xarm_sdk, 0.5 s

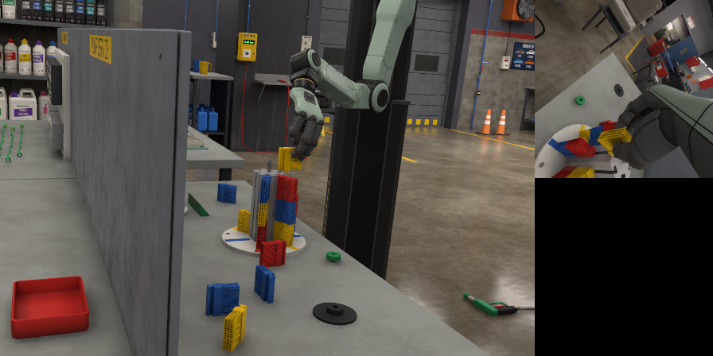R 503 -360 248, 10 -32 -94, 96 27 1, 14, tips 19 40 148, 31 73 149, 9 73 150, -13 52 68. Base. Camera 1944 -576 510, -97 10 -23, 8 99 7
arm.set_servo_cartesian([502.5, -359.5, 247.8, 179.6, 19.8, 105.5])
arm.set_gripper_position(102)
arm.move_thumb(19.5, 39.8, 148.0)
arm.move_index(31.1, 72.8, 149.4)
arm.move_middle(8.5, 72.6, 149.7)
arm.move_ring(-13.3, 52.1, 67.6)
base.move(0.0, 0.0, 0.0)

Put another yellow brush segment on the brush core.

arm.set_servo_cartesian([501.7, -359.6, 246.6, 179.0, 21.4, 107.7])
arm.set_gripper_position(0)
arm.move_thumb(21.5, 55.9, 142.4)
arm.move_index(29.7, 64.3, 146.7)
arm.move_middle(7.8, 63.9, 146.2)
arm.move_ring(-13.3, 52.2, 67.6)
